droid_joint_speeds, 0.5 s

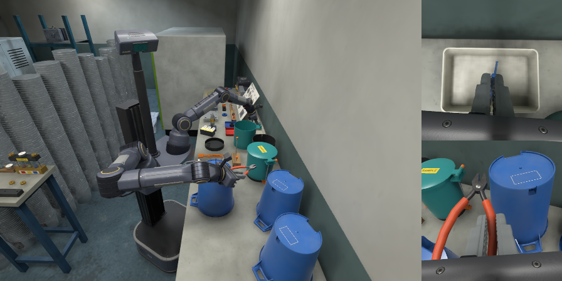R joints 43 57 76 88 143 -36 -36, 611 -76 303, 43 78 -46, 86 -51 -6, 11. L joints 57 49 -22 49 39 48 118, 393 794 95, 44 21 -87, 43 -90 0, 3. Torso joints 588. Base. Camera 844 -719 908, -44 72 -54, 85 52 0

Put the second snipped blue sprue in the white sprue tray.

[0.22, 0.06, 0.38, -0.05, 0.01, -0.86, -0.52, 1.00, 0.03, 0.12, 0.04, -0.01, 0.04, -0.11, -0.05, 0.77, 0.002, 0.000, 0.000, 0.000]
